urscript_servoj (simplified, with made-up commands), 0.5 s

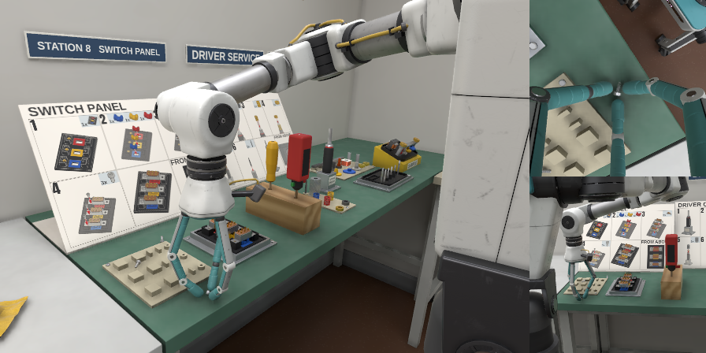R joints 84 33 -105 110 -104 74 153, 388 -45 12, 0 0 -100, -30 95 0, 14, tips 0 -14 199, 11 7 199, -12 7 199. Torso joints 375. Camera 32 340 377, 52 -80 -30, -83 -55 4
servoj([1.4577, 0.5679, -1.8405, 1.9268, -1.8142, 1.2968, 2.6742])
rq_move(234)
set_thumb([0.000, -0.014, 0.199])
set_index([0.011, 0.007, 0.199])
set_middle([-0.012, 0.007, 0.199])
set_torso([0.375])

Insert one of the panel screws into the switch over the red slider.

servoj([1.4554, 0.5674, -1.8416, 1.9244, -1.8159, 1.2945, 2.6729])
rq_move(255)
set_thumb([0.000, -0.005, 0.199])
set_index([0.005, 0.003, 0.199])
set_middle([-0.005, 0.003, 0.199])
